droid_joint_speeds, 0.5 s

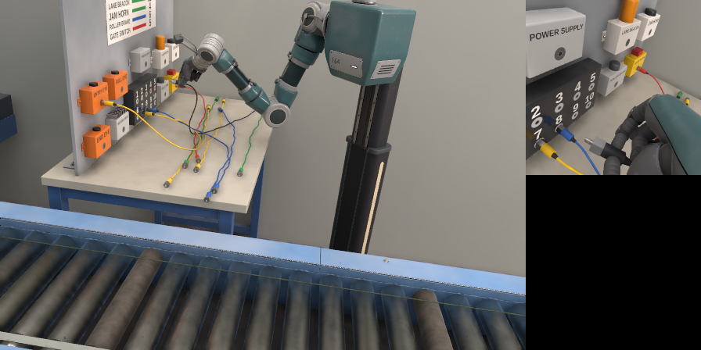R joints 11 12 19 121 -40 -109 80, 410 -458 1039, 34 -28 -90, -43 -90 12, 1, tips 18 36 106, 18 58 108, 6 46 63, -10 42 56, -22 42 51. Torso joints 804. Base. Camera 1139 989 1486, -56 -71 -43, -81 58 9

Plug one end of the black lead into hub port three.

[0.27, -0.01, 0.30, -0.76, -0.19, 0.20, 0.29, 1.00, 0.000, 0.000, 0.000, 0.000, 0.000, 0.000, 0.000, 0.000, 0.000, 0.000, 0.000, 0.000, 0.000, 0.000, 0.000, 0.000, 0.000, 0.000, 0.000]
